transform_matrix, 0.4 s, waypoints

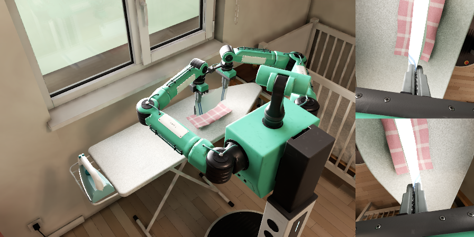R 567 -233 219, 1 0 -100, 100 -1 1, 3. L 563 -39 219, -1 1 -100, -100 1 1, 3. Base. Camera -504 824 1356, 61 -41 -68, -59 -81 -3
right matrix: 0.007 1.000 0.006 0.567 1.000 -0.007 -0.004 -0.233 -0.004 0.006 -1.000 0.219; gripper: 0.003
left matrix: -0.012 -1.000 -0.014 0.563 -1.000 0.012 0.009 -0.039 -0.009 0.014 -1.000 0.219; gripper: 0.003
base: 0.000 0.000 0.000

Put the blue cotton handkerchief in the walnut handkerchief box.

right matrix: -0.002 1.000 -0.002 0.563 1.000 0.002 -0.009 -0.395 -0.009 -0.002 -1.000 0.212; gripper: 0.000
left matrix: -0.003 -1.000 -0.004 0.555 -1.000 0.002 0.011 -0.201 -0.011 0.004 -1.000 0.213; gripper: 0.000
